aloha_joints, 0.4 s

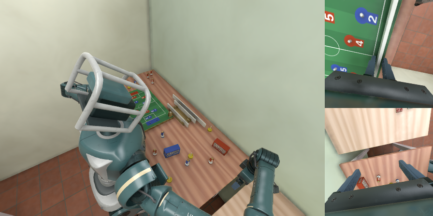R joints 120 65 -120 94 -78 87 -66, 461 -389 209, 0 0 -100, -100 -3 0, 110. L joints 96 119 -118 133 72 -75 -73, 200 445 52, 0 0 -100, -100 -1 0, 19. Torso joints 388. Base. Camera 10 -395 925, 38 59 -72, 85 -53 1
[1.671, 2.078, -2.054, 2.316, 1.256, -1.313, -1.273, 0.17, 2.100, 1.131, -2.099, 1.645, -1.355, 1.511, -1.148, 1.00, 0.388, 0.000, 0.000, 0.000]

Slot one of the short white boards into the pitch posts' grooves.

[1.672, 2.076, -2.050, 2.315, 1.261, -1.317, -1.272, 0.17, 2.100, 1.131, -2.099, 1.645, -1.355, 1.511, -1.148, 1.00, 0.388, 0.000, 0.000, 0.000]
